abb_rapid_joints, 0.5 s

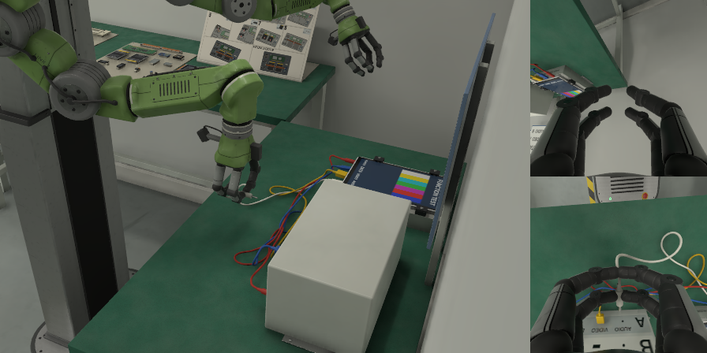R joints -18 -19 52 71 48 -130 -23, 430 -83 101, -1 0 -100, 4 100 0, 0, tips 18 -5 130, 18 5 130, -18 10 130, -18 -9 130. L joints 53 14 42 41 73 -104 -131, 542 542 191, 62 -25 -74, 38 93 0, 20, tips 18 18 147, 18 -18 147, -18 -18 147, -18 18 146. Torso joints 834. Base. Camera 859 -959 769, -32 78 -54, 91 40 3
T_ROB_R: MoveAbsJ [-17.8,-19.4,51.8,70.7,47.6,-130.5,-22.6], vmax, fine, tool0;
T_ROB_R: g_MoveTo 0.0;
T_ROB_R: Set_thumb [18.1,-4.9,130.1];
T_ROB_R: Set_index [18.4,5.4,130.3];
T_ROB_R: Set_middle [-18.4,10.0,129.7];
T_ROB_R: Set_ring [-18.4,-8.9,129.7];
T_ROB_L: MoveAbsJ [53.1,14.3,42.1,41.3,73.1,-103.9,-131.3], vmax, fine, tool0;
T_ROB_L: g_MoveTo 20.1;
T_ROB_L: Set_thumb [18.4,18.1,146.7];
T_ROB_L: Set_index [18.4,-18.0,146.8];
T_ROB_L: Set_middle [-18.4,-17.6,146.7];
T_ROB_L: Set_ring [-18.4,17.7,146.5];
Set_torso [834.0];
Set_base [0.0,0.0,0.0];

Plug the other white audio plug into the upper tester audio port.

T_ROB_R: MoveAbsJ [-14.4,0.9,42.9,55.1,44.0,-124.5,-28.9], vmax, fine, tool0;
T_ROB_R: g_MoveTo 0.1;
T_ROB_R: Set_thumb [18.1,14.0,114.0];
T_ROB_R: Set_index [18.4,-23.6,104.0];
T_ROB_R: Set_middle [-18.4,-18.6,107.1];
T_ROB_R: Set_ring [-18.4,19.3,106.2];
T_ROB_L: MoveAbsJ [53.2,14.0,42.4,41.5,73.3,-104.2,-131.2], vmax, fine, tool0;
T_ROB_L: Set_thumb [18.7,17.9,146.8];
T_ROB_L: Set_index [18.4,-18.5,146.7];
T_ROB_L: Set_middle [-18.4,-17.5,146.7];
T_ROB_L: Set_ring [-18.4,18.0,146.6];
